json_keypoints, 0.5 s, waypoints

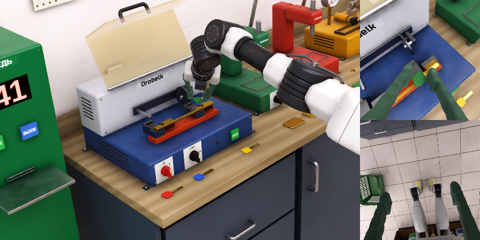R 433 10 197, 0 0 -100, 0 -100 0, 124. L 938 264 177, 54 -32 -78, -69 -69 -19, 31. Camera -312 1344 962, 69 -55 -47, -65 -75 -8
{"right": {"points": [431.9, 9.7, 316.6, 432.7, 82.1, 196.8, 432.3, -61.9, 196.3]}, "left": {"points": [873.3, 302.7, 270.2, 919.8, 246.3, 171.6, 955.4, 281.8, 181.4]}}

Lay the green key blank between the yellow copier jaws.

{"right": {"points": [432.6, 10.1, 315.8, 433.3, 82.4, 195.9, 432.9, -61.6, 195.6]}, "left": {"points": [901.3, 293.7, 267.2, 951.2, 239.4, 169.5, 984.5, 273.3, 179.6]}}
